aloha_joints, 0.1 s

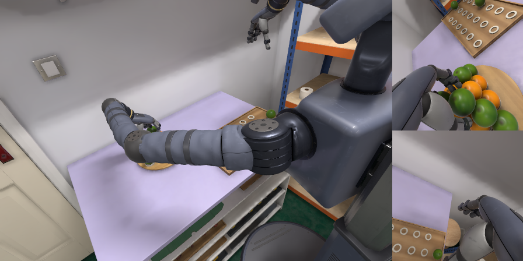R joints 118 27 -76 99 -96 101 -110, 500 -60 453, 0 0 -100, 100 0 0, 96, tips 15 -12 123, 21 106 124, 4 106 125, -13 107 122, -28 104 102. L joints 76 55 -72 48 117 -89 -89, 575 447 131, 0 0 -100, -17 98 0, 54, tips 15 -12 125, 24 -81 125, 6 -81 125, -10 -42 58, -22 -41 52. Torso joints 659. Base. Camera -197 464 706, 75 -23 -62, -38 -92 -11
[1.319, 0.964, -1.255, 0.833, 2.037, -1.548, -1.561, 0.56, 0.015, -0.012, 0.125, 0.024, -0.081, 0.125, 0.006, -0.081, 0.125, -0.010, -0.042, 0.058, -0.022, -0.041, 0.052, 2.065, 0.463, -1.319, 1.721, -1.680, 1.771, -1.912, 1.00, 0.015, -0.012, 0.123, 0.021, 0.106, 0.124, 0.004, 0.106, 0.125, -0.013, 0.107, 0.122, -0.028, 0.104, 0.102, 0.659, 0.000, 0.000, 0.000]

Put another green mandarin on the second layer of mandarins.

[1.341, 0.990, -1.242, 0.908, 2.031, -1.555, -1.497, 0.62, 0.015, -0.009, 0.125, 0.024, -0.084, 0.125, 0.006, -0.084, 0.125, -0.010, -0.041, 0.063, -0.021, -0.040, 0.056, 2.065, 0.463, -1.319, 1.722, -1.680, 1.771, -1.911, 1.00, 0.015, -0.012, 0.123, 0.021, 0.106, 0.124, 0.004, 0.106, 0.125, -0.013, 0.107, 0.122, -0.028, 0.104, 0.102, 0.659, 0.000, 0.000, 0.000]
